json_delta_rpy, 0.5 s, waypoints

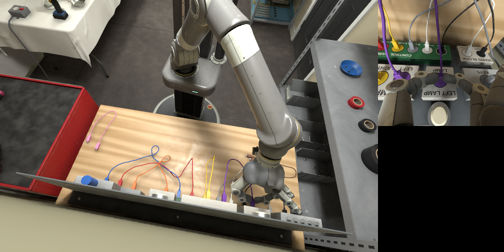R 632 417 1019, 49 13 -86, -19 98 4, 6, tips 0 -17 157, 30 127 154, 0 13 159, -30 128 154. Base. Camera 759 217 1666, -45 -11 -89, -30 95 3

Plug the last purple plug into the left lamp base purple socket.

{"arm": {"position": {"x": -1.9, "y": 0.1, "z": -0.2}, "rotation": {"roll": 0.0, "pitch": 0.2, "yaw": -0.3}, "grip": 0.18, "thumb": {"thumb_x": 0.0, "thumb_y": -8.6, "thumb_z": 2.1}, "index": {"index_x": 0.0, "index_y": -4.5, "index_z": 3.5}, "middle": {"middle_x": 0.0, "middle_y": 12.5, "middle_z": 1.1}, "ring": {"ring_x": 0.0, "ring_y": -3.7, "ring_z": 3.6}}, "base": {"forward": -0.4, "left": 0.0, "turn_left": 0.0}}
